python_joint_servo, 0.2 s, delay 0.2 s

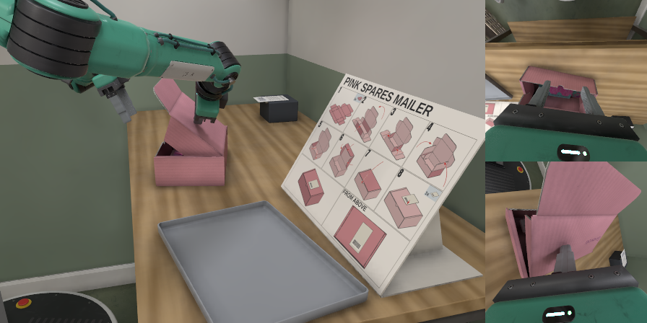R joints 66 18 -90 78 111 -57 35, 545 81 150, -31 62 -72, -4 75 66, 0. L joints 6 30 -51 138 4 -105 62, 356 138 145, 39 3 -92, -9 100 0, 63. Torso joints 787. Base. Camera 697 -945 436, -4 93 -36, 100 4 0
right.servo_j([1.144, 0.321, -1.572, 1.360, 1.939, -0.998, 0.614])
right.gripper.move(0.000)
left.servo_j([0.103, 0.526, -0.883, 2.409, 0.062, -1.841, 1.082])
left.gripper.move(0.063)
torso.move(0.787)
base.move(0.000, 0.000, 0.000)

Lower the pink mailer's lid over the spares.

right.servo_j([1.144, 0.321, -1.572, 1.358, 1.938, -0.999, 0.614])
left.servo_j([0.256, 0.503, -0.891, 2.423, 0.317, -2.000, 1.175])
